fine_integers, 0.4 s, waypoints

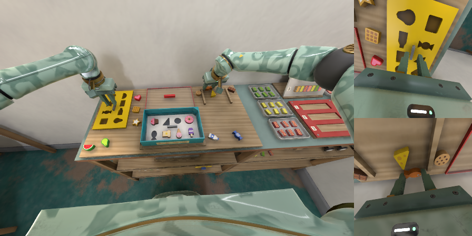R 660 -219 38, 38 5 -92, -13 99 0, 41. L 556 282 65, 0 0 -100, 0 100 0, 22. Base. Camera 159 -5 488, 56 -4 -83, -7 -100 0
66045,-21918,3751,-1800,27404,328,4119,55553,28227,6460,-35,-31383,-43,2195,0,0,0

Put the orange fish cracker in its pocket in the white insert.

65665,-21477,6535,-1561,27377,272,3623,55552,28228,6461,-26,-31369,-53,2195,-2,5,3
